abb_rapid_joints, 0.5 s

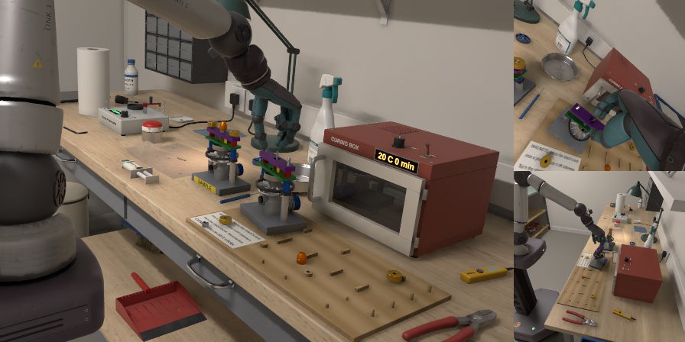R joints -56 20 -50 102 8 29 12, 563 105 181, 1 -1 -100, 100 -9 1, 24, tips 16 27 124, 24 66 125, 7 65 125, -10 40 66, -21 39 59. Torso joints 665. Base. Camera -97 -702 456, 58 75 -31, 80 -59 7
MoveAbsJ [-56.0,19.5,-50.1,102.2,7.7,28.5,11.9], vmax, fine, tool0;
g_MoveTo 23.6;
Set_thumb [15.5,27.1,124.2];
Set_index [23.7,66.2,125.3];
Set_middle [6.7,65.3,124.9];
Set_ring [-10.2,39.8,65.7];
Set_little [-21.4,38.8,59.2];
Set_torso [665.5];
Set_base [0.0,0.0,0.0];

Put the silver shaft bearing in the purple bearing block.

MoveAbsJ [-36.0,4.4,-30.7,112.6,35.9,36.0,-55.0], vmax, fine, tool0;
g_MoveTo 21.3;
Set_thumb [14.6,28.6,124.2];
Set_index [23.6,64.8,125.3];
Set_middle [6.7,65.1,125.8];
Set_ring [-10.3,39.7,65.8];
Set_little [-21.3,38.7,58.8];
